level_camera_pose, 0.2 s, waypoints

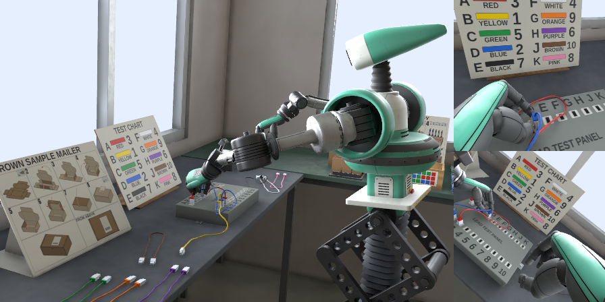R 165 432 2086, -5 99 -13, -99 -3 15, 9, tips 16 30 124, 15 64 125, 7 44 74, -10 40 66, -22 40 60. L -54 564 1935, 20 80 57, 96 -3 -29, 0, tips 14 -35 124, 17 -56 126, 6 -45 63, -10 -42 57, -22 -42 52. Base. Camera 635, 1 21 98, 100 -6 0
R541608771495599487401497515009t500500500i500500500m500500500r500500500l500500500 L486641734520580557596497471000t500500500i500500500m500500500r500500500l500500500 B500500500

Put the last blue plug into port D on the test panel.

Rt501501500l501500499 L486643734520580557596497471000t505464483i507534480m500500501r500499499l500500499
